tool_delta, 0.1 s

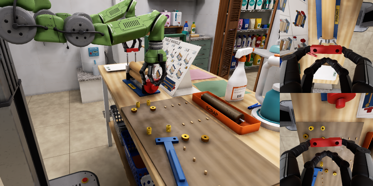R 66 300 803, 1 100 -1, 93 -1 37, 74, tips 18 -46 146, 18 44 147, -18 5 147, -18 -5 147. L -60 229 1227, 0 100 0, -91 0 -41, 74, tips 18 44 146, 18 -46 147, -18 -5 147, -18 5 147. Base. Camera 443, -1 40 91, 100 1 0

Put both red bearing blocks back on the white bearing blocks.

R544514472499501499486t500520497i500469494m500473484r500528484 L500500499500500500485t500480497i500530495m500528483r500472484 B500500500
